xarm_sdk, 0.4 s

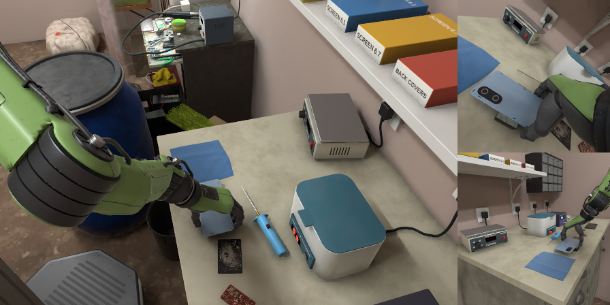R 255 -509 18, -2 0 -100, 69 -72 -1, 65, tips 16 4 124, 21 86 126, 4 81 126, -13 88 122. Camera -139 -774 728, 61 35 -71, 50 -87 0
arm.set_servo_cartesian([255.2, -509.3, 18.5, -179.4, 0.8, 43.9])
arm.set_gripper_position(574)
arm.move_thumb(15.5, 4.0, 124.3)
arm.move_index(21.0, 86.4, 125.6)
arm.move_middle(4.0, 81.2, 125.6)
arm.move_ring(-12.6, 87.6, 121.8)

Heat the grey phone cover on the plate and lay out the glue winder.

arm.set_gripper_position(393)
arm.move_thumb(16.0, 25.1, 122.9)
arm.move_index(21.1, 74.7, 124.9)
arm.move_middle(4.0, 80.3, 124.3)
arm.move_ring(-12.6, 84.6, 121.7)
